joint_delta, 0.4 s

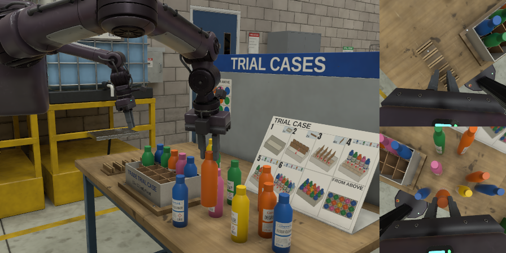R joints 109 59 -117 103 -66 6 -84, 513 -275 1045, 16 13 -98, 61 -79 0, 25. L joints 111 71 -123 103 -63 4 -93, 488 357 1017, 17 -12 -98, -57 -82 0, 18. Torso joints 835. Base. Camera 73 -1027 1290, 44 88 -19, 89 -45 1

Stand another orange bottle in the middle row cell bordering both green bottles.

R524368542488473533626495 L502502501502498500500500 T499 B500500500
